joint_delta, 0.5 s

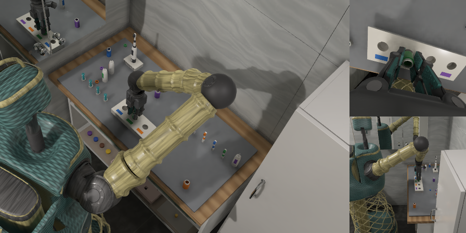R joints 130 26 41 126 108 48 -86, 568 -73 90, 0 1 -100, -28 -96 -1, 24. Torso joints 576. Base. Camera -406 -568 1688, 54 17 -82, 47 -88 13

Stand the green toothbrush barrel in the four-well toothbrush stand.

R495498497498495497502476 B500500500
